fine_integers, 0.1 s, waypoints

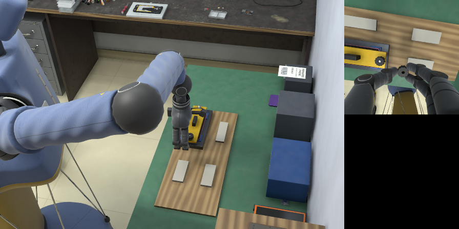R 628 -88 922, 0 0 -100, -23 -97 0, 18, tips 0 -20 176, 15 21 178, -15 20 178. Camera 577 -1273 2140, 1 74 -68, 100 -6 -5
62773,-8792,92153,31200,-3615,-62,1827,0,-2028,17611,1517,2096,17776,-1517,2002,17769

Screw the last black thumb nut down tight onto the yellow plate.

64040,-5394,92320,31469,185,7,404,0,-1243,17368,1517,1431,17591,-1517,1358,17586
